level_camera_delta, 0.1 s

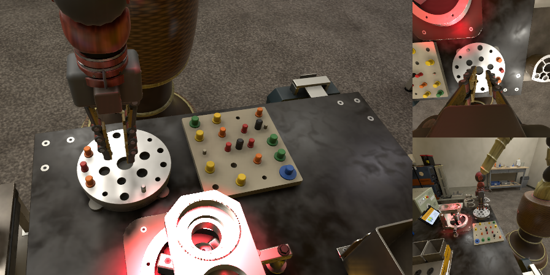R -111 465 361, 0 100 -1, -97 -1 -24, 24. Base. Camera 547, 6 76 65, 100 -8 0

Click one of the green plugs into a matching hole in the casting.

R538500536501501499500 B500500500
